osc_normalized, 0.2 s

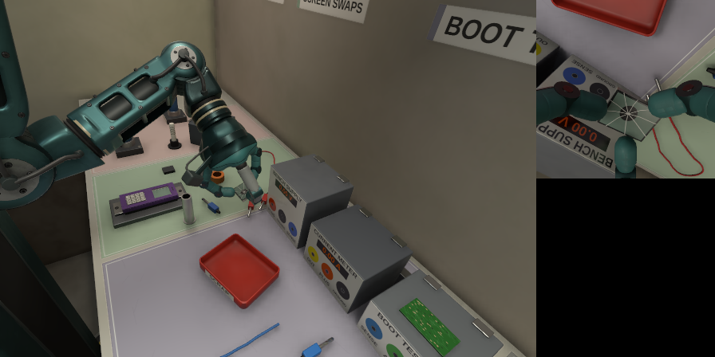R 326 -39 120, 30 -10 -95, -4 99 -11, 37, tips 0 -25 135, 24 14 136, -24 14 136. Base. Camera 143 -403 468, 43 67 -61, 87 -49 7

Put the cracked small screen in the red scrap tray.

[-0.081, -0.213, -0.099, -0.004, 0.034, -0.364, 0.70, 0.000, 0.000, 0.000, 0.000, 0.000, 0.000, 0.000, 0.000, 0.000, 0.000, 0.000, 0.000]
